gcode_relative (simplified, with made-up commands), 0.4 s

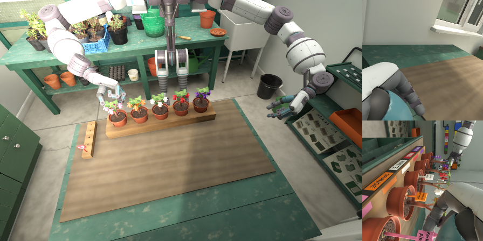R 636 -304 170, 82 16 -55, -17 98 3, 12, tips 24 35 133, 26 80 135, 9 56 78. L 689 486 110, -26 -71 -65, -94 34 0, 21, tips 21 -29 154, 22 -87 155, 9 -54 93. Base. Camera 1236 -17 733, -64 4 -76, 8 100 -1

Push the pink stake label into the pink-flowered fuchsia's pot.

T1 G91 G1 X0.1 Y-0.9 Z12.0 A0.0 B0.0 C0.0 S0.0
T2 G91 G1 X0.0 Y0.0 Z0.0 A0.0 B0.0 C0.0 S21.1
